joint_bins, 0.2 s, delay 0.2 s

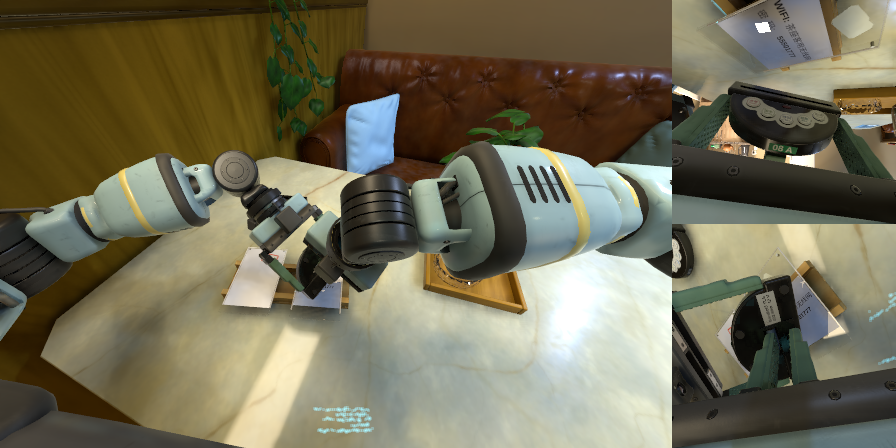R joints 130 16 -93 115 72 -72 -48, 457 57 122, 33 30 -89, -41 -81 -42, 13. L joints 108 43 -76 100 123 -70 105, 471 79 113, -31 -70 -64, 85 -50 14, 107. Torso joints 297. Base. Head 8 45. Camera 228 11 460, 70 10 -71, 14 -99 0

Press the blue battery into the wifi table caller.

129 134 129 136 129 127 130 0 128 128 128 128 128 128 128 224 128 128 128 128 128 128
